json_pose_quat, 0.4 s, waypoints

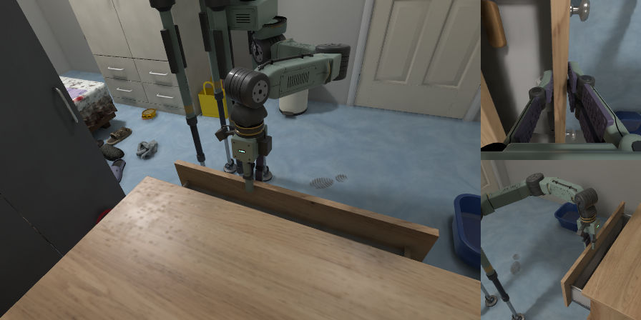R 403 -589 754, 0 -8 -100, 0 100 -8, 19. Camera 623 -1004 1223, -39 66 -64, 89 44 -10
{"arm": {"position": [0.403, -0.589, 0.754], "rotation": [0.000, 0.000, 0.999, -0.039], "gripper": 0.019}}

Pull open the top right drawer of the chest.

{"arm": {"position": [0.404, -0.423, 0.754], "rotation": [0.000, 0.000, 1.000, -0.022], "gripper": 0.000}}
